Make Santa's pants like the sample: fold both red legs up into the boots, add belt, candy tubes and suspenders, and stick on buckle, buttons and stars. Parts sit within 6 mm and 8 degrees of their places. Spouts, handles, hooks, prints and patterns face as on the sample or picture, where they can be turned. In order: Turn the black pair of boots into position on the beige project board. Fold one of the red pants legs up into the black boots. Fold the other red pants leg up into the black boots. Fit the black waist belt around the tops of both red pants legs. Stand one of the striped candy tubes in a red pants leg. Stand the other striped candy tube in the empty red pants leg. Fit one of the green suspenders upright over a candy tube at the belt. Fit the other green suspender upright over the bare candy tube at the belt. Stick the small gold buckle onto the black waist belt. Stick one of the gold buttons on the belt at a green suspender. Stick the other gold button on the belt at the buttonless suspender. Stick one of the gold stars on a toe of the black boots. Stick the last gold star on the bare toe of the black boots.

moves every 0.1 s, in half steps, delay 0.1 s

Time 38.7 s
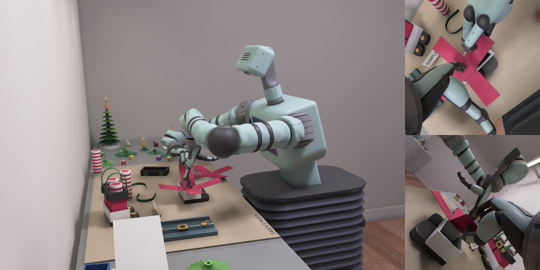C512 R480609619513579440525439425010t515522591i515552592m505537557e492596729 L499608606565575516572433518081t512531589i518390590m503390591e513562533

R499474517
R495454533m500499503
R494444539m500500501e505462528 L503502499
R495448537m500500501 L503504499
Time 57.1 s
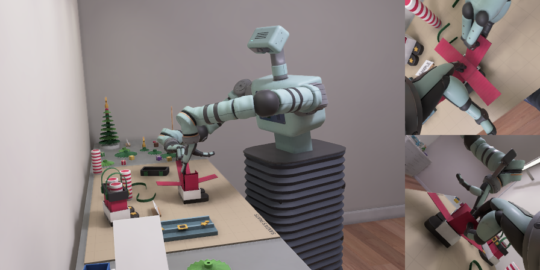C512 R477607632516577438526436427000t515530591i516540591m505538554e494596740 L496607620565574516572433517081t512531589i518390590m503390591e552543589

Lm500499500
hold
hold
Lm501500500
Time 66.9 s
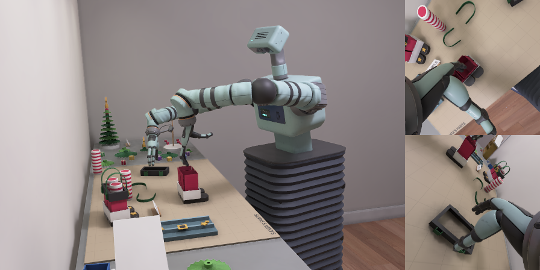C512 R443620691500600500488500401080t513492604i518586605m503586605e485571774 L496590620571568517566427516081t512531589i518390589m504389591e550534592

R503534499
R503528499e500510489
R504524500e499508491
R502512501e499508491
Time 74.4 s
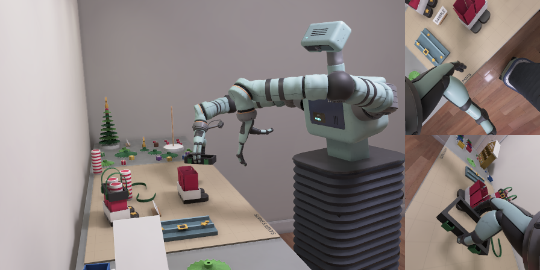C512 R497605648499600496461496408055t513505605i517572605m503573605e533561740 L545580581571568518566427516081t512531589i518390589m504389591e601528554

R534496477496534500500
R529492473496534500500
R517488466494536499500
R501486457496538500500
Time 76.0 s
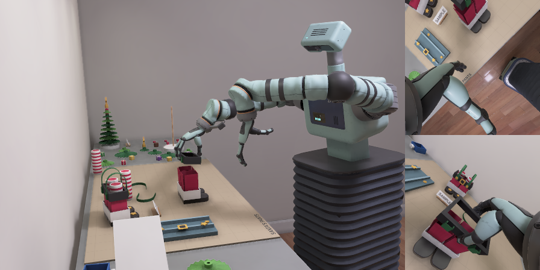C512 R485593611490599488404488476055t513505604i517572605m503573605e527562696 L545580580571568518566427516081t512531589i518390589m504389591e601528554

R504498502
hold
hold
hold
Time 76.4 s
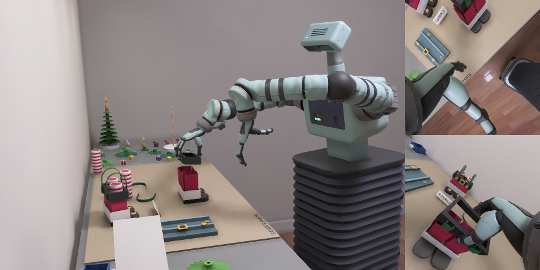C512 R485594611490599488404487476055t513505604i517572605m503573605e527562696 L545580580571568518566427516081t512531589i518390589m504389591e601528554

R501510503
R500522504502500501500
R501522503
R504518502
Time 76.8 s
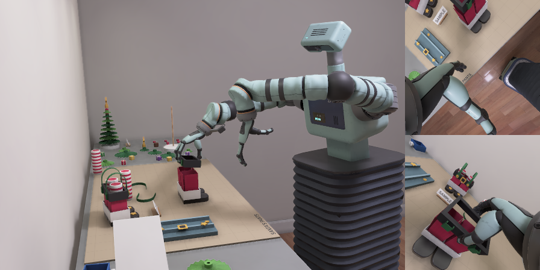C512 R484598612490599489404487475055t513505604i517572605m503573605e527564696 L545580580571568518566427516081t512531589i518390589m504389591e601528554

R504512502
R503506499
R503504497
R505502493
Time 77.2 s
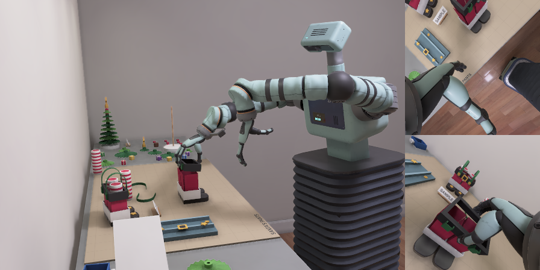C512 R485600611490599489404487475055t513505604i517572605m503573605e528566696 L545580580571568518566427516081t512531589i518390589m504389591e601528554

R504498491
R504498491504500502500
R503502493509500504500
R502502494512502503500
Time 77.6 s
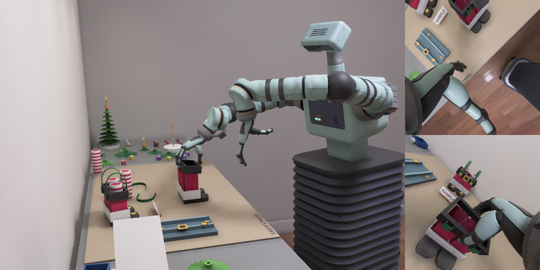C512 R485601609488599493404487475055t513505604i517572605m503573605e528565692 L545580580571568518566427516081t512531589i518390589m504389591e601528554

R498500499510502502500
R495500502
R492500503503500493500
R492500503504500485500
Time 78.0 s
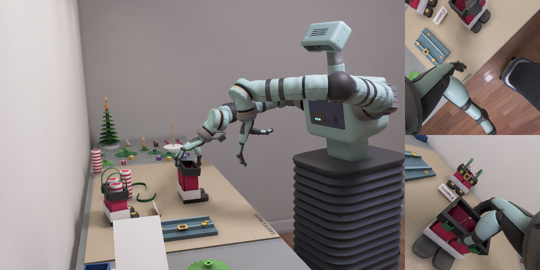C512 R483602609490599497404490475055t513505604i517572605m503572605e529565690 L545580580571568518566427516081t512531589i518390589m504389591e601528554

R495504502506500481500
R497508501505500483500
R500508500503500488500
R504508502
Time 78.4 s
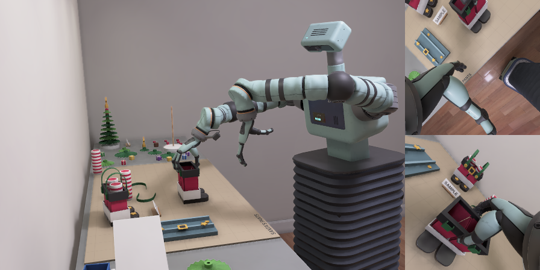C512 R483604609502600501403503475055t513505604i517572605m503572605e529564686 L545580580571568518566427516081t512531589i518390589m504389591e601528554

R506508502
R506510502
R504512502
R502512501
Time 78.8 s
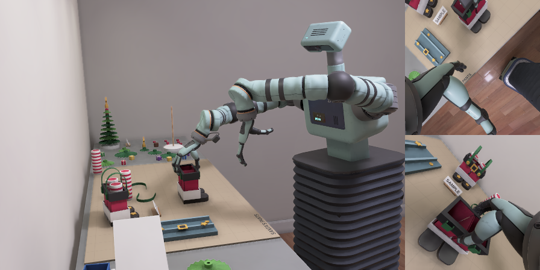C512 R483607609502600501403503475055t513505604i517572605m503573605e530565686 L545580580571568518566427516081t512531589i518390589m504389591e601528554

R502506501
hold
hold
Rt499514500
hold
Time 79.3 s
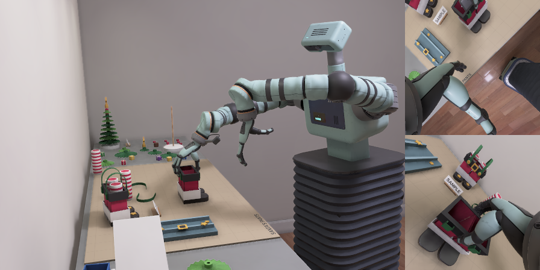C512 R483608609502600501403502475055t513504605i517572605m503572605e530565686 L545580580571568518566427516081t512531589i518390589m504389591e600528554

hold
Rt500507500i500496500m500498500
Rt501500500i500501500m500500501
Rt500499500m500501500
Rt500499500i500502500m500502500
Rt500498500i500502500m500502500
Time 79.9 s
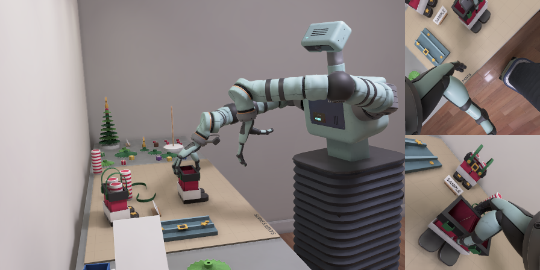C512 R483608609502600501403502475059t512502605i517574605m503574605e530566686 L545580580571568518566427516081t512531589i518390589m504389591e600528554

Rt500498500i500503500m500503500
R503496503t500492500i500508500m500509500
Rt500492500i500510500m500510500
hold
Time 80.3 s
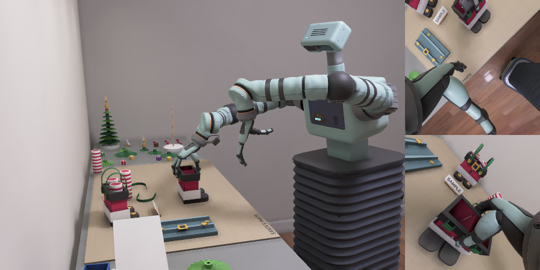C512 R483608609502600501403502475073t512496605i517582606m503582606e530566686 L545580580571568518566427516081t512531589i518390589m504389591e601528554

hold
R502492501
R502484501e498488495
R504464502e495478496
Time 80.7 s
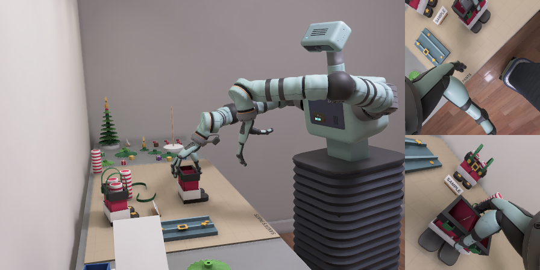C512 R483606609502600501403502475079t512493604i517585605m503585605e530565686 L545580580571568518566427516081t512531589i518390589m504389591e601528554

R504436502
R503438503
R501466503
R502490501
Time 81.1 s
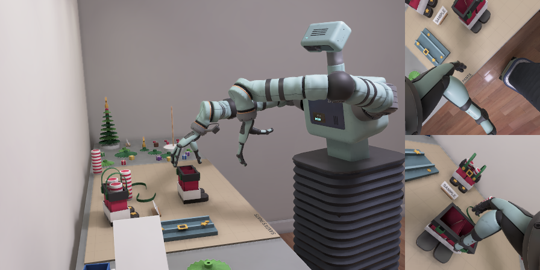C512 R483597610502600501403502475079t512493604i517585605m503585605e529560686 L545580580571568518566427516081t512531589i518390589m504389591e601528554

hold
hold
hold
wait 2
R502458501
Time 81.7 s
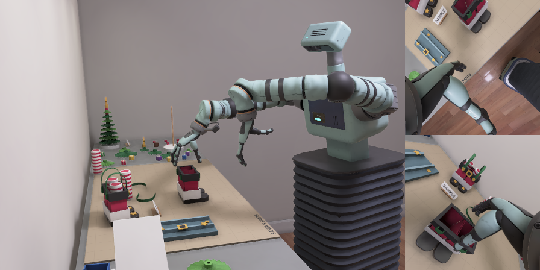C512 R483597609502600501403502475079t512493604i517585605m503585605e529560686 L545580580571568518566427516081t512531589i518390589m504389591e601528554

R502426501
R504444502
hold
R503494503
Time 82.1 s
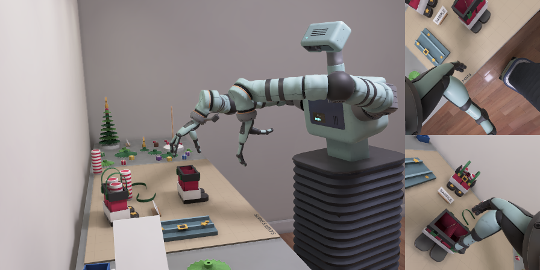C512 R483587609502600501403502475079t512493604i517585605m503585605e528555686 L545580580571568518566427516081t512531589i518390589m504389591e601528554

hold
hold
hold
B506504500
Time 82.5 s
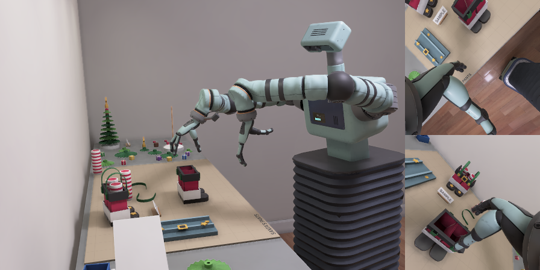C512 R483587609502600501403502475079t512493604i517585605m503585605e528555686 L545580580571568518566427516081t512531589i518390589m504389591e601528554

B517510500
B529516500
B539522500
R496504489 B546527500
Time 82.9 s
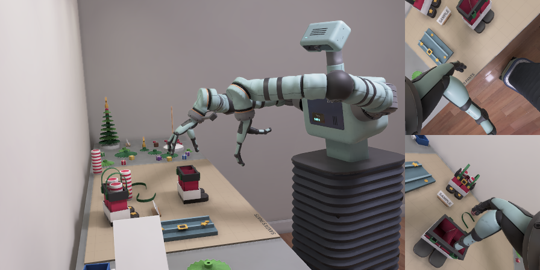C512 R476587599502600501403502475079t512493604i517585605m503585605e521555674 L538580570571568518566427517081t512531589i518390589m504389591e593528543

B551529500
B553530500
B551529500
B547527500
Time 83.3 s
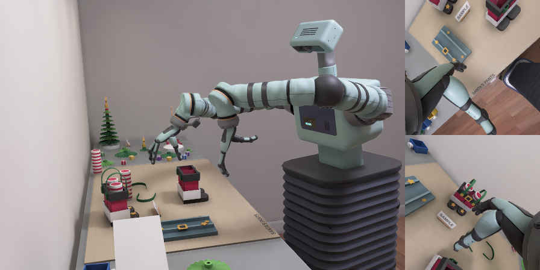C512 R462587576502600501403503475079t512493604i517585605m503585605e507555653 L524581547571568518566427516081t512531589i518390589m504389591e580528521

B540523500
B531518500
B520511500
hold
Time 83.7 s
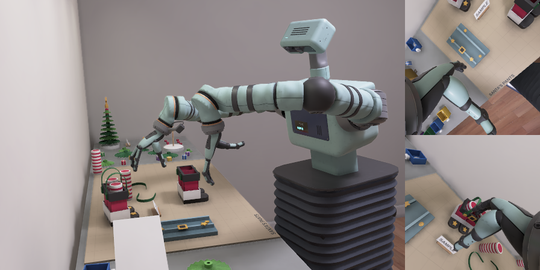C512 R453588562502600502403503475079t512493604i517585605m503585605e498555640 L515581533571568518566427516081t512531589i518390589m504389591e571528507

hold
hold
hold
hold
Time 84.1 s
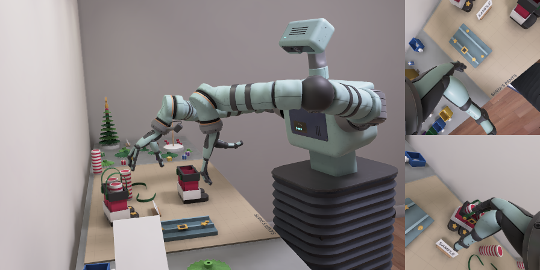C512 R454586564502600501403502475079t512493604i517585605m503585605e498555639 L516579535571569517566427517081t512531589i518390589m504389591e571528507

hold
hold
hold
hold
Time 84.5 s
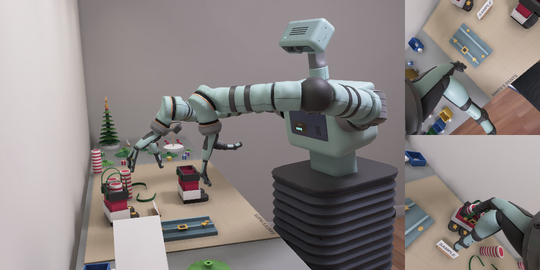C512 R453587563502600501403503475079t512493604i517585605m503585605e498555639 L515580534571568518566427516081t512531589i518390589m504389591e571528507

R485476535500492500500t500505500i500495500m500496500
R465458566500484500500
R457460579497480501500i500496500m500496500
R455472583497480501500t500504500i500496500m500495500 L501498503
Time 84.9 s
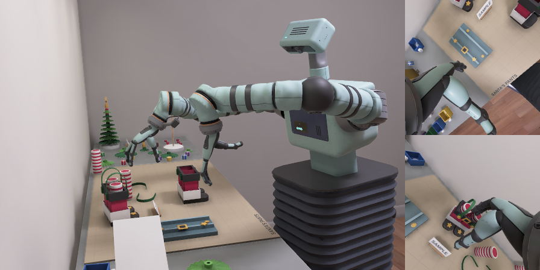C512 R447581574502600501406502466070t513498605i517580605m503581605e496553650 L515580534571568518566427516081t512531589i518390589m504389591e571528507

R454482587499480502500t500504500i500496500
R454492587500478500500t500502500i500499500m500499500
R455500585500478500500t500511501i500494501m500497500
R456508581499480502500t500501500i500499500m500498500
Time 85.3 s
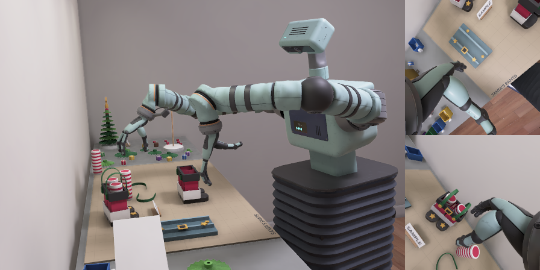C512 R438579590501600500412501453064t513501605i517577606m503578605e495554665 L515580534571568518566427516081t512531589i518390589m504389591e571528507

R459528576499482502500t500510500i500494500m500496500
R463546567499484502500t501521498i500487499m500492499
R467560562499484502500t500501500i500501500m500499500
R472562555502486501500t500491500m500502500
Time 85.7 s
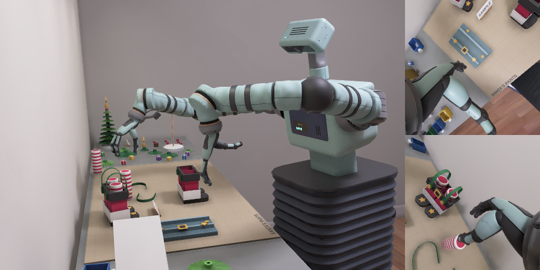C512 R427589608500600499420500440039t513517605i517567606m503572605e497560674 L515580534571568518566427516081t512531589i518390589m504389591e571528507

R485540535502492501500
hold
Rt500497499
hold
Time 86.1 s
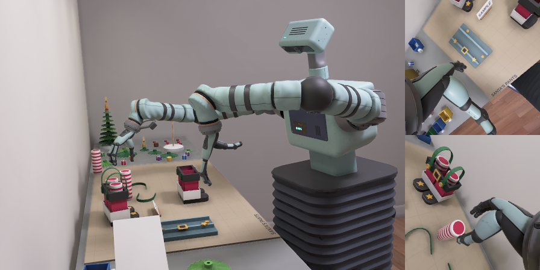C512 R425595613500600500422500437059t513503605i517575606m503576605e497562676 L515580534571568518566427516081t512531589i518390589m504389591e571528507

hold
hold
hold
R503496499
R503500499
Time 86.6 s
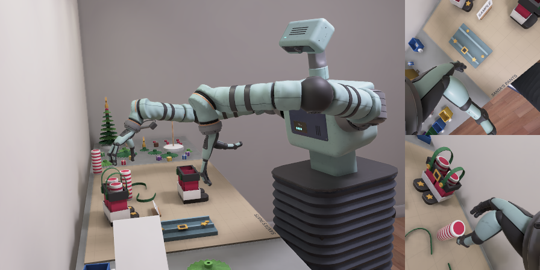C512 R425595612500600500422500437060t513503604i517575606m503576605e497562676 L515580534571568518566427516081t512531589i518390589m504389591e571528507

R504524500
R505548498
R505548498
R504536500
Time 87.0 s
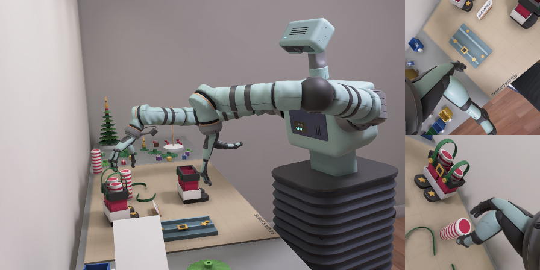C512 R425604612500600500422500437060t513503604i517575606m503576605e498566675 L515580534571568518566427516081t512531589i518390589m504389591e571528507

R503518499
hold
R504496502
hold
Rt500504500m500497500
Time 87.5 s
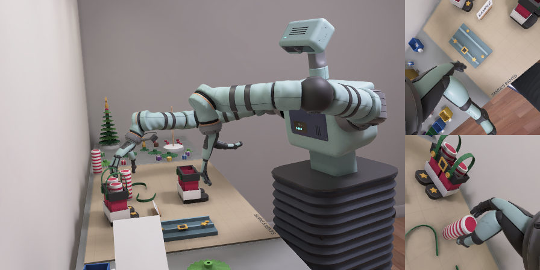C512 R425606612500600500422500437060t513503604i517575606m503576605e499568675 L515580534571568518566427516081t512531589i518390589m504389591e571528507

Rt500506500i500498499m500495500
Rt500506500
Rt500506500i500497500m500495500
Rt500505500i500495500m500495500
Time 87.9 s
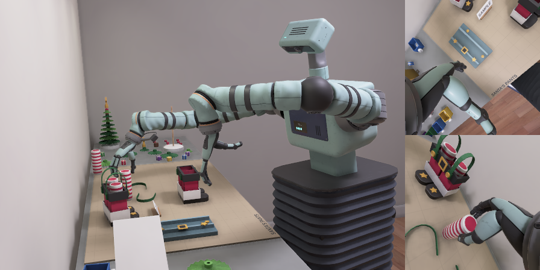C512 R425606612500600500422500437049t513510604i517572605m503570605e499568675 L515580534571568518566427516081t512531589i518390589m504389591e571528507

Rt500505500i500494500m500495500
Rt500504500m500495500
Rt500504500i500495500m500495500
Ri500495500m500495500
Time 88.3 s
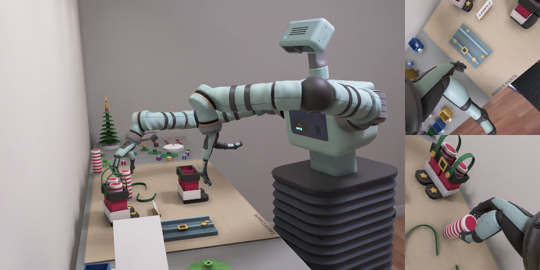C512 R425606612500600500422500437039t513514604i517567605m503565605e499568675 L515580534571568518566427516081t512531589i518390589m504389591e571528507

Rt500504500i500495500m500495500
Rt500499500i500495500m500495500
Rt500501500i500499500m500499500
Rt500507499i500497499m500499499
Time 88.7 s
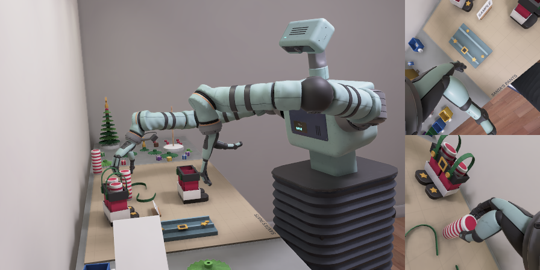C512 R425606612500600500422500437036t513513604i517563605m503561606e499568675 L515580534571568518566427516081t512531589i518390589m504389591e571528507

Rt501514498i500495499m500498499
Rt501515498i500493499m500496499
Rt501515498i500491499m500494499
R503494499
R503478499m501494498
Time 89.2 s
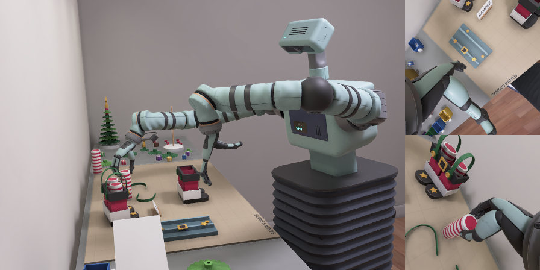C512 R425606612500600500422500437033t513516605i518563605m503561606e499568675 L515580534571568518566427516081t512531589i518390589m504389591e571528507

R504456500
R504430500
R504416500
R504442500
